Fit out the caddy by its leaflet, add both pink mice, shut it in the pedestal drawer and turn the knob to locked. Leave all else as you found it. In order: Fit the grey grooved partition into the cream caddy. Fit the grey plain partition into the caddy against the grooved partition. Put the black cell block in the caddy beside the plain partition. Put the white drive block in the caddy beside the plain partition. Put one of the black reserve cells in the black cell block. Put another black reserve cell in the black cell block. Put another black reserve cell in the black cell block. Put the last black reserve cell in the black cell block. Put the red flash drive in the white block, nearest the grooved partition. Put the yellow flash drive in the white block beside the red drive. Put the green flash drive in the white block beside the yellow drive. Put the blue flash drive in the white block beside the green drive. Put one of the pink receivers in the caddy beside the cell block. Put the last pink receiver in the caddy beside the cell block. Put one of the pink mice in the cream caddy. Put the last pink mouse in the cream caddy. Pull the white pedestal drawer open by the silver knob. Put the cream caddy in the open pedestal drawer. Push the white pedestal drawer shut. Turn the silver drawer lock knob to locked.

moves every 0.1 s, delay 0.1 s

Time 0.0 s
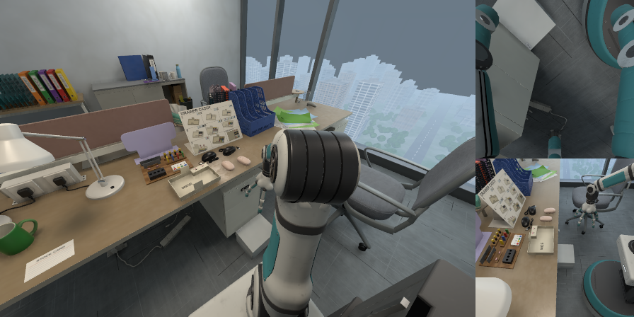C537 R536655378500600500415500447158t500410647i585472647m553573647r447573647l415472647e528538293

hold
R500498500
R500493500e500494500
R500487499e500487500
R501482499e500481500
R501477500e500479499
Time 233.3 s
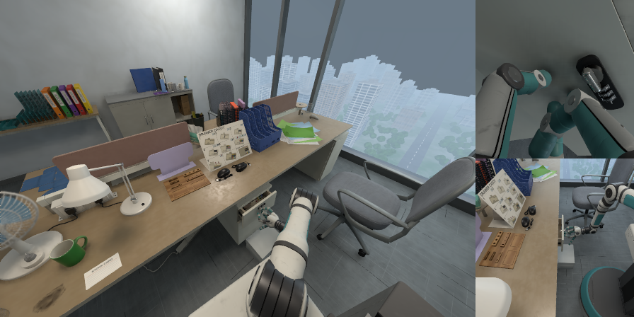C537 R540751423439528574577500563027t500480647i480507593m512518646r487518647l383462625e567635354

R485500518m500500502
R492499509m502500502
R497499502m503502502
Rm502501500
Rm502502499
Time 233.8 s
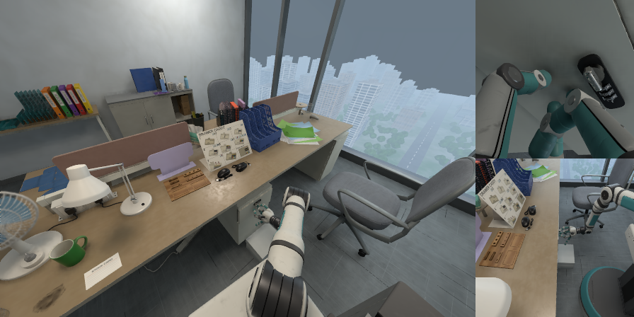C537 R536751428439528574577500563027t500480647i480507593m513518647r487518647l383462625e563636356

Rm502503499
R498499501m501501499
R497499503m499500500
R496499504m499499501
R496499504m498498501
R496499504m498498501
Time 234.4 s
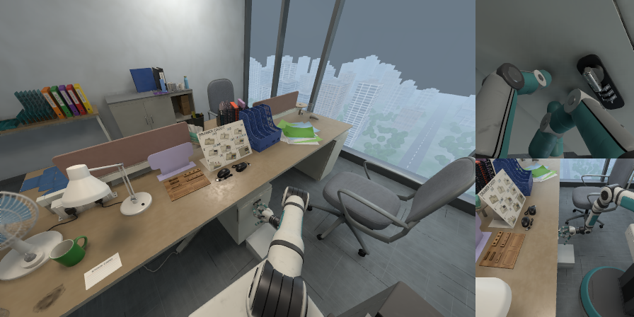C537 R535751429439528574577500563027t500480647i480507593m513518646r487518647l383462625e562636356

R496499503m499499500
R496499503m501501500
R495499504m504503501
R495499504m507506502
R500499499500500500500t500499500m510507504
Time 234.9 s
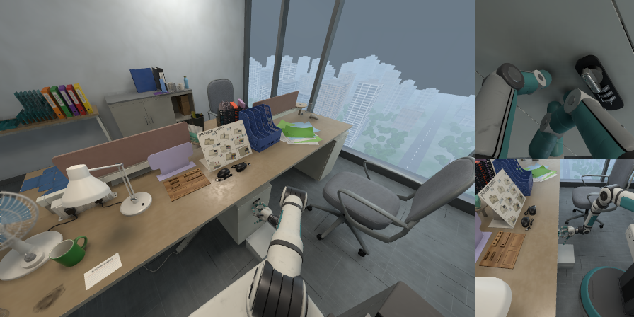C537 R534751431439528575578500563025t500481646i480507593m510516644r487518647l383462625e560637357

R500499499t500498500m512507504
Rm511505504
Rm509503503
Rm507501503
Rt500501500m505499502
R498498500501499499500m504498502
R501497496505498495500m503498501
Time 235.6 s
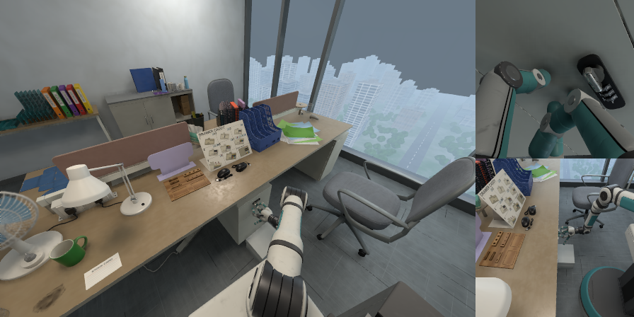C537 R534751431440528575578501563028t500479646i480507593m513517645r487518647l383462625e560637357

R506495491509496490500m502498501
R510494487512496487500m500501501
R510493486513495485500m498502500
R507493489514495484500m498502500
R504493495516495484500
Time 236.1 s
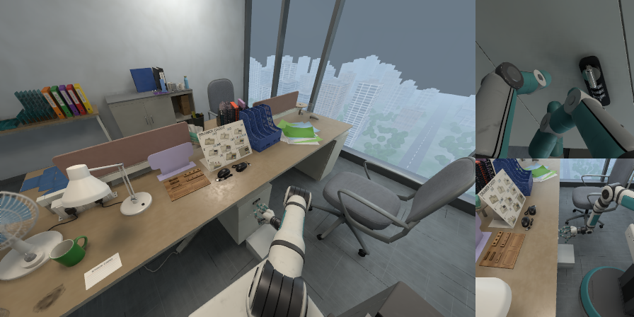C537 R537749426440526575571475565027t500480646i480507593m515517647r487518647l383462625e564634355

R501493498516495484500m499501500
R500493500515495483500
R499493500515495483500
R498493500516495484500
R499493500516495484500
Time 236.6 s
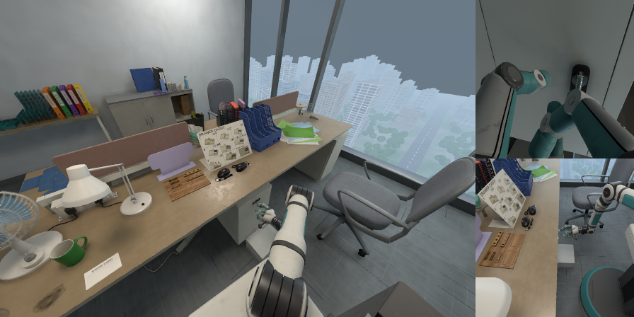C537 R539746425440523577551437558027t500480646i480507593m513518647r487518647l383462625e565633355

R499493500515495483500
R499493499515495483500
R499493500515495484500
R500493500516495484500
R500492500516495483500
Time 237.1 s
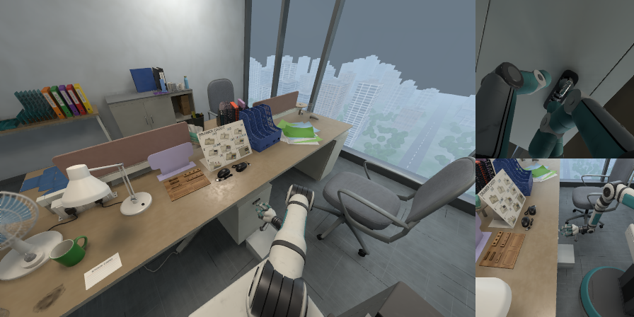C537 R538743425439519577522410539027t500480646i480507593m513518647r487518647l383462625e565632355

R499493500514495485500
R499494500512496487500
R500496499507498492500
R500498499
hold
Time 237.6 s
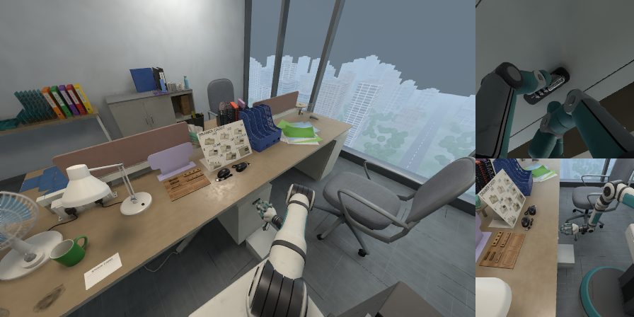C537 R538740426438516577496402517027t500480646i480507593m513518647r487518647l383462625e566631355

hold
R497499503501499500500
R494499507503499499500
R492499509503500499500
R493499509502500499500
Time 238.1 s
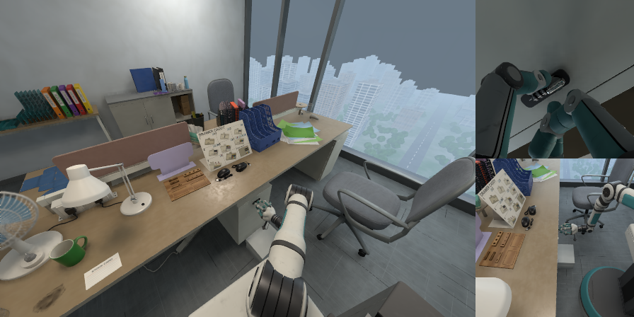C537 R536740428437515576494401514027t500480646i480507593m513518647r487518647l383462625e564632355

hold
R499499500
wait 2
Rt500508500m497495500r503495500
hold
Rt500508500m497495500r503495500
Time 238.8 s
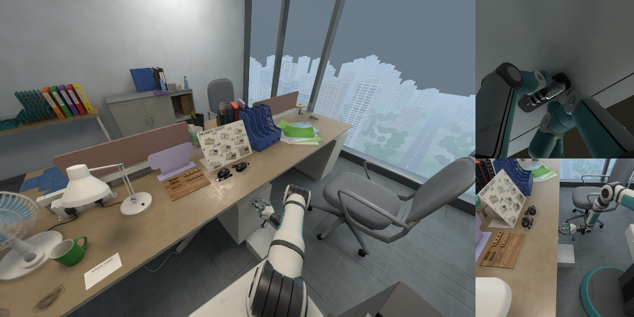C537 R535740430437514577494401514026t500481646i480507593m513517647r487517647l383462625e563633356

Rt500507500m496496500r504496500
Rm496496500r504496500
Rt500506500m496496500r504496500
R500498500501500500500t500507498m497495499r503496499
Rt500509496m497495499r503495499
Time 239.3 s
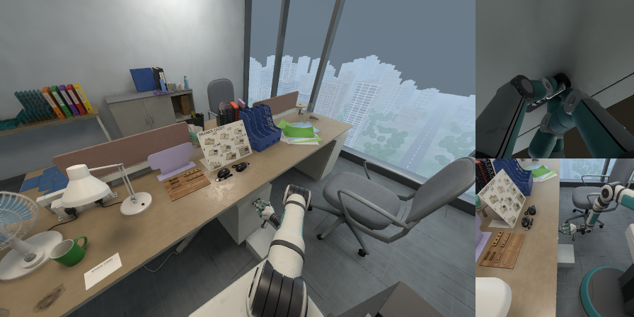C537 R535740429437514577494401514010t500490648i480507593m509512648r492511648l383462625e563633356

Rt500510494r503495499
Rt500511493m496494498r503494499
Rt500511491m494492496r504493497
Rm492490493r504492495
R498499501499500501500
R499499501495501505500
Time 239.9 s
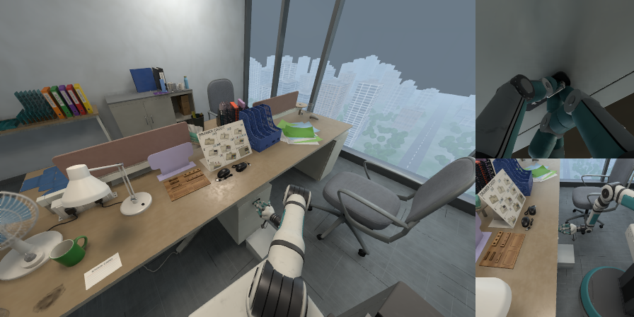C537 R535740430437513577494401513006t500489647i480507593m508509648r493508648l383462625e563634356

R499500501491502510500t500503500m498500500r501501500
R499500501488503514500t500506499m498500499r501502499
R499500501486503517500t500509498r501503499
R499499502484504519500t500510497r501501499
R499498502482504521500t500511495r501499499
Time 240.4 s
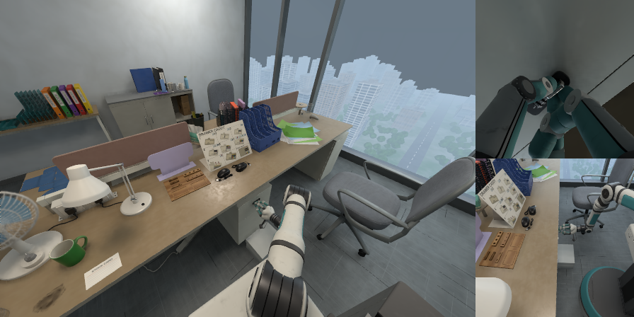C537 R535740429437514577515406529006t500490648i480507593m508509647r494510647l383462625e563634356

R499498502481504523500t500511493m497499499r501495499
R499498502481504524500
R499498503481505524500
R500498503480505524500t500500499r500496499
R500498502480505524500t500498499r500494498
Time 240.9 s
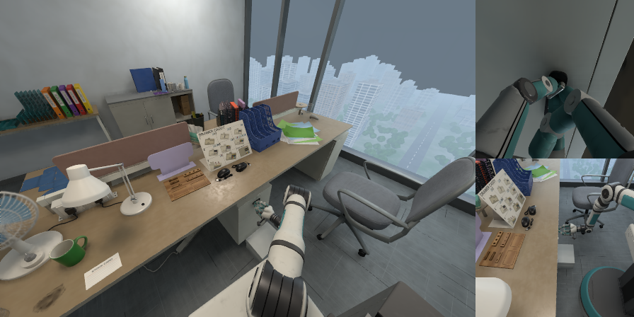C537 R535740429437514577554436556007t500491648i480507593m509509647r494511648l383462625e563634356

R500498502481505524500t500497500m498500499r500491497
R499499502482504523500t500500499r500490496
R499499501482504522500t500506496r500490495
R498499501483504521500t500511493r500490495
R498499501485504519500
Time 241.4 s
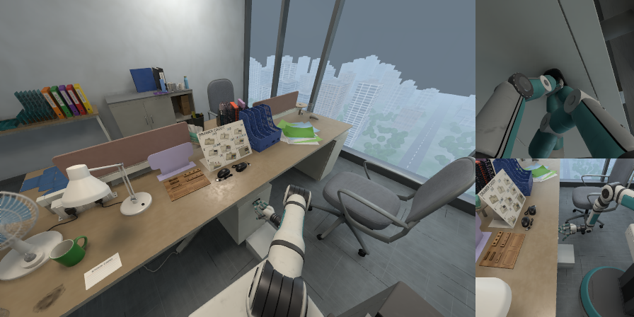C537 R535740430437514577576493564006t500489647i480507593m508508646r493508647l383462625e563634356

R499499501487503516500t500504500r501500500
R500499501490502513500t500507499r503500499
R500498501494502508500t500509498
R501498501t500509498r502496497
Rt500511495r502492496
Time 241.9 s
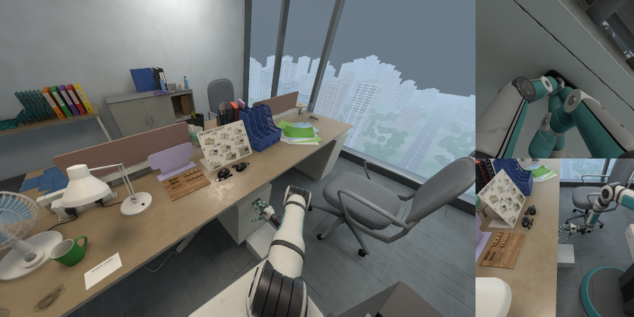C537 R535740429437514576577523559007t500491648i480507593m508510647r495512648l383462625e563634356

Rt500511493m498499499r501489495
R501498502
hold
Rt500490504m503505500r497505500
Rt500490502
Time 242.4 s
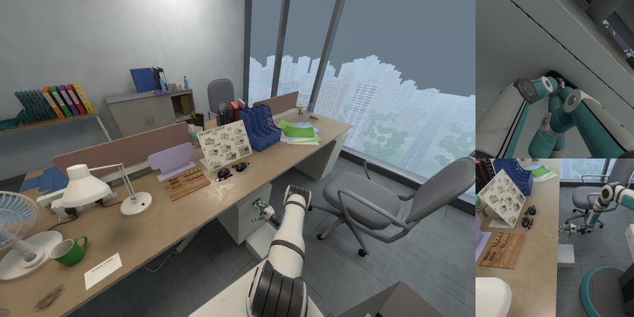C537 R535740429437514576577522559007t500491648i480507593m508510647r494511648l383462625e563634356

Rt500490502
Rt500490502m503505500r497505500
Rt500490501m503504500r497504501
Rt500490500r497502500
Rt500495499m501502500
